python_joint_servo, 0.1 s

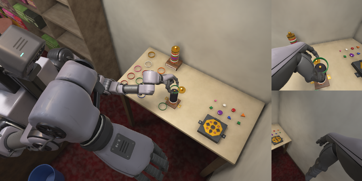R joints 118 -12 34 -2 -115 11, 602 -143 764, 0 0 -100, 100 0 0, 96, tips 15 -12 123, 26 105 124, 5 106 125, -16 106 122, -40 102 103. L joints 20 11 97 -18 -84 85, 587 418 178, 48 -13 -87, -20 -98 4, 36, tips 16 -11 124, 23 -80 126, 5 -45 63, -12 -43 56, -28 -40 51. Torso joints 508. Base. Camera 674 -231 1222, -25 46 -85, 94 34 -9
right.servo_j([2.064, -0.206, 0.590, -0.034, -2.011, 0.189])
right.gripper.move(0.096)
right.move_thumb(0.015, -0.012, 0.123)
right.move_index(0.026, 0.105, 0.124)
right.move_middle(0.005, 0.106, 0.125)
right.move_ring(-0.016, 0.106, 0.122)
right.move_little(-0.040, 0.102, 0.103)
left.servo_j([0.352, 0.197, 1.691, -0.315, -1.460, 1.485])
left.gripper.move(0.036)
left.move_thumb(0.016, -0.011, 0.124)
left.move_index(0.023, -0.080, 0.126)
left.move_middle(0.005, -0.045, 0.063)
left.move_ring(-0.012, -0.043, 0.056)
left.move_little(-0.028, -0.040, 0.051)
torso.move(0.508)
base.move(0.000, 0.000, 0.000)

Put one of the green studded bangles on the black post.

right.servo_j([2.064, -0.206, 0.591, -0.035, -2.012, 0.189])
left.servo_j([0.342, 0.193, 1.683, -0.320, -1.444, 1.492])
left.gripper.move(0.021)
left.move_thumb(0.017, -0.022, 0.123)
left.move_index(0.022, -0.068, 0.124)
left.move_little(-0.027, -0.040, 0.051)
